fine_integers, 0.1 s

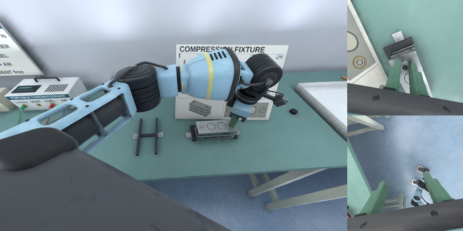R 343 -374 171, 1 0 -100, -87 -49 -1, 68. L 556 -44 79, 0 0 -100, -99 11 0, 16. Base. Head 25 50. Camera 189 32 472, 59 27 -76, 42 -91 0
34317,-37392,17142,-27089,15889,-145,6772,55552,-4386,7907,20963,-23383,71,1611,0,0,0,4315,8694

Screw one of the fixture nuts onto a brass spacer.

34325,-37373,17172,-27090,15887,-144,6772,55549,-4436,7704,20964,-23386,68,17,4,13,-4,4299,8694
